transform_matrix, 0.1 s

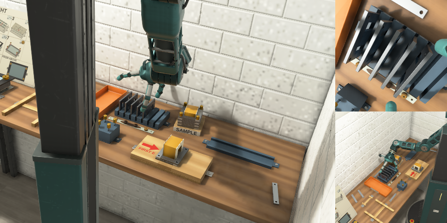R 38 490 90, -26 11 -96, 88 -39 -28, 148, tips 0 -115 132, 62 36 153, -62 36 153. Base. Camera 88 -767 794, 3 85 -52, 100 2 9
matrix: 0.401 0.880 -0.256 0.038 0.916 -0.386 0.109 0.490 -0.003 -0.278 -0.961 0.090; gripper: 0.148; thumb: 0.000 -0.115 0.132; index: 0.062 0.036 0.153; middle: -0.062 0.036 0.153
base: 0.000 0.000 0.000

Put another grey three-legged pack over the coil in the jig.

matrix: 0.401 0.880 -0.255 0.038 0.916 -0.385 0.110 0.491 -0.001 -0.278 -0.961 0.075; thumb: 0.000 -0.116 0.132; index: 0.063 0.036 0.152; middle: -0.063 0.036 0.152
